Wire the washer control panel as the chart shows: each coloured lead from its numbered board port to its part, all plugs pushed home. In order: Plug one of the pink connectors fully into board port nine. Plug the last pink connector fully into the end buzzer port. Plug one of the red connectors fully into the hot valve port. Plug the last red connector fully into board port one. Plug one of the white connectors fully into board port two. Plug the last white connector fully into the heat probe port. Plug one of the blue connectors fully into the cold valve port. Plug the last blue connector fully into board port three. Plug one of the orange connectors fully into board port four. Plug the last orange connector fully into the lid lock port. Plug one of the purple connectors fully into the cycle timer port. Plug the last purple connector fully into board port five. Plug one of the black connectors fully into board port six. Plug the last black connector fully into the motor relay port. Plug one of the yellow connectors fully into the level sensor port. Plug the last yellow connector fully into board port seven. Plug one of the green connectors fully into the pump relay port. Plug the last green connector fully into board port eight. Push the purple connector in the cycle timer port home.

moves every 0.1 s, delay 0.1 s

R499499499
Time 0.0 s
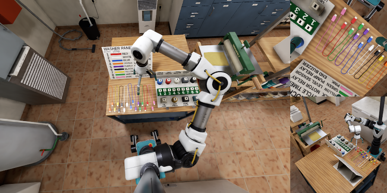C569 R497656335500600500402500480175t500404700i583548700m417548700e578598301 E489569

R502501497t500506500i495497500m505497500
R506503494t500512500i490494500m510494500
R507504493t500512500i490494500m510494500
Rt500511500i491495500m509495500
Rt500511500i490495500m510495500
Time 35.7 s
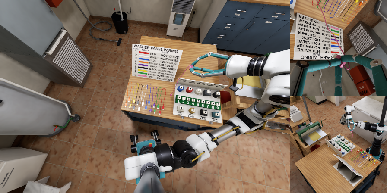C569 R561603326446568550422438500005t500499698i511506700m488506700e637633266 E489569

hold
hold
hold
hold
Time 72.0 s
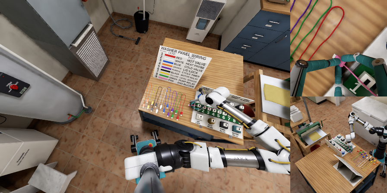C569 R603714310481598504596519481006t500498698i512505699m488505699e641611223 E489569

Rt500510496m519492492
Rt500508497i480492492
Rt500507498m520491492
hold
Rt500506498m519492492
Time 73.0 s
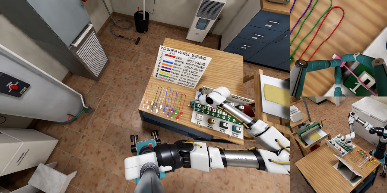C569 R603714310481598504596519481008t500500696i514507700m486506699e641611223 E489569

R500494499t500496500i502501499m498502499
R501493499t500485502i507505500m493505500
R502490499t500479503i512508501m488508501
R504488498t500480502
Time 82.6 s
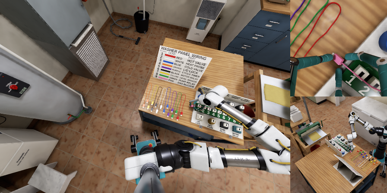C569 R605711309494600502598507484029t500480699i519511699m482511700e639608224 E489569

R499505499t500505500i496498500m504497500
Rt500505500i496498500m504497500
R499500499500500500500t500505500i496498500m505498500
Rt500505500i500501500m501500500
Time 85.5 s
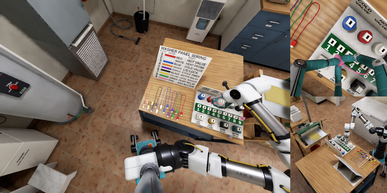C569 R628671302503600505598498481007t500496697i513507699m490505699e631598206 E489569

R554438484495502496500t500503499
R561445484495502496500
R569456484495503495500
R575469484495503494500i476494491m524495490
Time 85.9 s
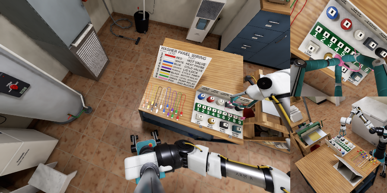C569 R646652298507600500598493479007t500496697i513507699m490505699e629594206 E489569

R579481484496503493500t500502500i476495491
R581490484497503493500m525496490
R582495484498503492500
R582498484498503492500
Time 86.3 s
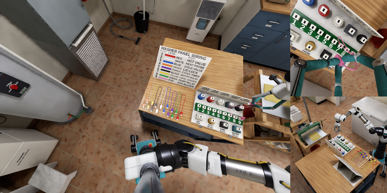C569 R671646293513599496596487476007t500496698i513507699m490505699e629594210 E489569

R582499485498503491500
R582500485498503491500t500502499
R582502486497503490500
R581508488497503489500
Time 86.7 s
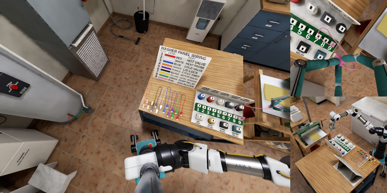C569 R698646289520598493594479473007t500496697i513507699m490505699e633598217 E489569

R568522497496503487500t500501500
R547541510496503484500e510518522
R521558522495502482500
R497568532495502481500
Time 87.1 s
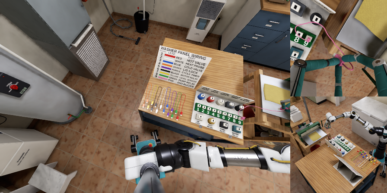C569 R719654288532594488589466471007t500496698i513507699m490505699e636603226 E489569

R480570533495501483500
R471569531496500485500
R466564526497500487500
R464559520497500489500
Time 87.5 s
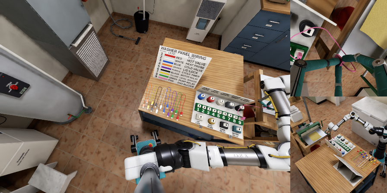C569 R716675298549585482581448473007t500496698i513507699m490505699e637605227 E489569

R465551514498500492500
R470542510498500494500
R478529506499500496500
R487516503
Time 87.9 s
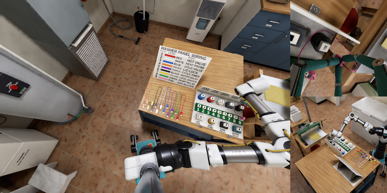C569 R706691303557580480575439474007t500496698i513507699m490505699e638607231 E489569

hold
hold
hold
R499499499
R498499499
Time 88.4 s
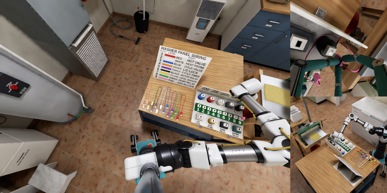C569 R704694303558579480575439474007t500496698i513507699m490505699e639608232 E489569

R497503499499498498500
R496507499497496497500
R496509499497496497500i475494490
R498507499497497497500
R500505499
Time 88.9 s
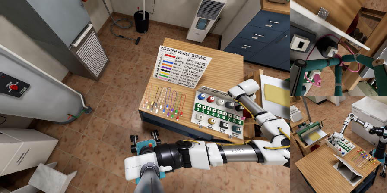C569 R704696304560577480574436478007t500496698i513507699m490505699e639609233 E489569

R500503498499500498500
R500503499500500498500
R499503499500500498500t500509496i481489492m520489491
hold
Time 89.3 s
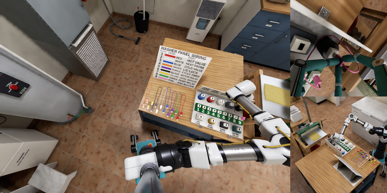C569 R704698303562575479573434479007t500496698i513507699m490505699e639609234 E489569

hold
Rt500507497i480491492
hold
Ri479491492
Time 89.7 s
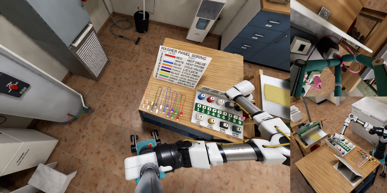C569 R704698304563574479572433480006t500497697i513506699m490505699e639609234 E489569

hold
Rt500489503i487494495m513494495
hold
Rt500489504i488495496
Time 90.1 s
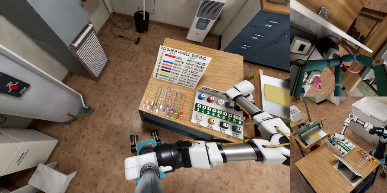C569 R705698304563574479572433480007t500496697i513506699m489504699e639609234 E489569

Rt500494502m513497495
Rt500499501
Rt500502500i490497497m510498497
hold
hold
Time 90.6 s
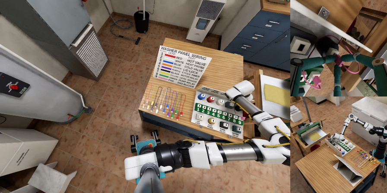C569 R705698304563574479572433480014t500485701i513505699m489503699e639609234 E489569

hold
hold
R501501498
R502502498
hold
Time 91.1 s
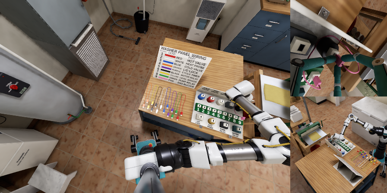C569 R705698304563574479572433480013t500487700i512506699m488504699e639609234 E489569

hold
hold
hold
Ri476488490m523490490
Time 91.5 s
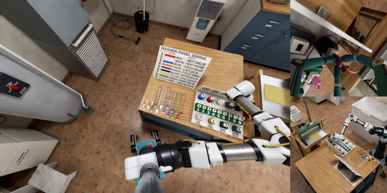C569 R705698304563574479572433480013t500487700i512506699m488504699e639610234 E489569

Ri476488489m524490489
hold
Rt500501499i478492491m524494491
Rt500502498m524496491
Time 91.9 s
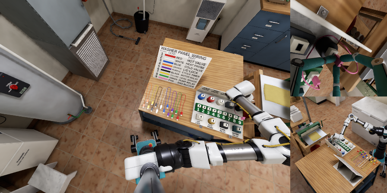C569 R706698304564574479571433480012t500486701i511503697m488500698e639610234 E489569

Rt500503498
hold
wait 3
R498503500
R498504500
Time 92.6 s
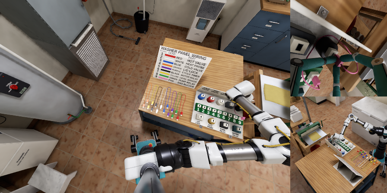C569 R706698304564574479571433480011t500488699i511503697m488501698e639610234 E489569

R499506500
R499507499
R499508499
hold
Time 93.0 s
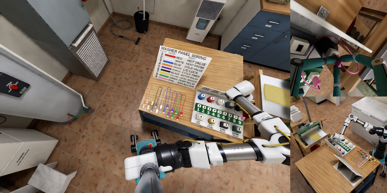C569 R706699304564574479571433480011t500489699i511504697m488502698e640610235 E489569

R499507499
hold
Rt500497503
R499503499t500496504
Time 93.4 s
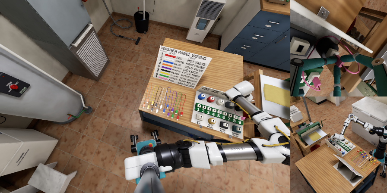C569 R706699304564574479571433480011t500489699i511504697m488503698e640610235 E489569

R499501499t500495504
Rt500500501
R499501499t500502498
Rt500503497
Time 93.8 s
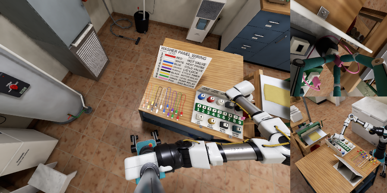C569 R706699304564574479571433480013t500485703i511504697m488502698e640610235 E489569

hold
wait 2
R498502499
R498503499
R498504499
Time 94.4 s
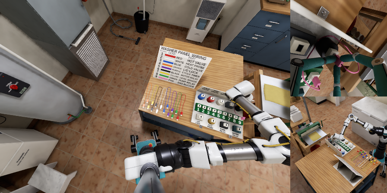C569 R705699304564574479571433480012t500487700i511503697m488502698e640610235 E489569

R498506499
R498507499
R499508499
hold
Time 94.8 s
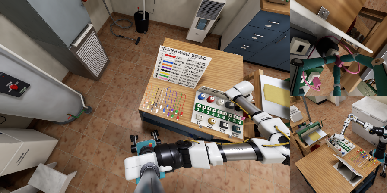C569 R705699304564574479571433480012t500487700i511504697m488503698e640610235 E489569

hold
hold
R499506499
R499503499
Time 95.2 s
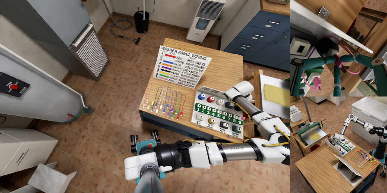C569 R706699304564574479571433480012t500487700i511504697m488503698e640610235 E489569

R498501499
R499500499
hold
hold
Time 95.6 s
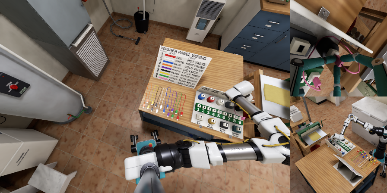C569 R705699304564574479571433480012t500487700i511504697m488502698e640610235 E489569

hold
Rt500493500i512507500m488507500
Ri512508499m487508499
Ri512507498m488507499
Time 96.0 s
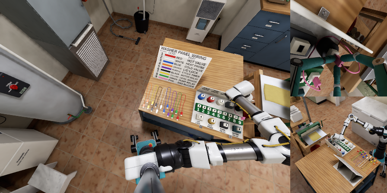C569 R705699304563575479572433480019t500483700i514506697m485505697e640610234 E489569

Ri506504500m494504500
Ri498500503m503501502
Ri495499503m505500502
Ri494498502m506499502
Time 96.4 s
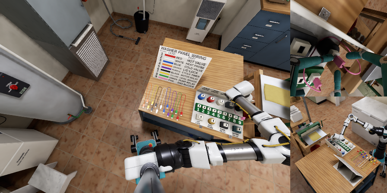C569 R705700304563575479572434480034t500480700i522511698m478511698e639610234 E489569

hold
hold
Ri499500500m501500500
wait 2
R499494499502500504500
R499489499504500510500
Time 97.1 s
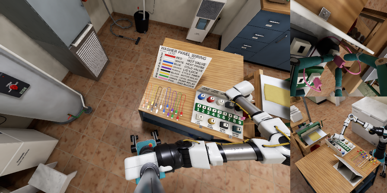C569 R705699304563575479572434480027t500480700i517510699m482510700e639610234 E489569

R502485498506501517500
R504484497508501524500
R508485496512502533500
R510486496515502540500
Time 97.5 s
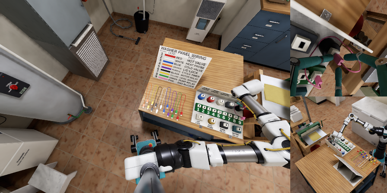C569 R705697304551584482581446476027t500480700i517510699m482510700e639610231 E489569

R510488496515502540500
R507492497513502534500
R503495498509501523500
hold
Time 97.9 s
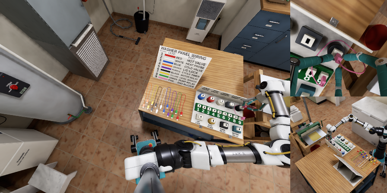C569 R705694304512599495594487469027t500480700i517510699m482510700e643618230 E489569

hold
hold
hold
hold
